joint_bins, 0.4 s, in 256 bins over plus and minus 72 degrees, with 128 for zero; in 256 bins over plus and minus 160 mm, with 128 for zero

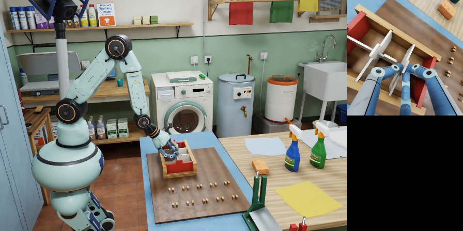R joints 18 31 137 -22 -32 100, 451 -108 94, 60 -1 -80, -6 -100 -3, 7, tips 0 -14 147, 8 7 147, -8 7 146. Torso joints 307. Base. Camera 151 -1335 787, 22 91 -36, 97 -25 -3

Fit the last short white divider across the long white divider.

130 123 131 124 130 130 75 128 117 127 140 134 128 116 134 128 128 128 128 128
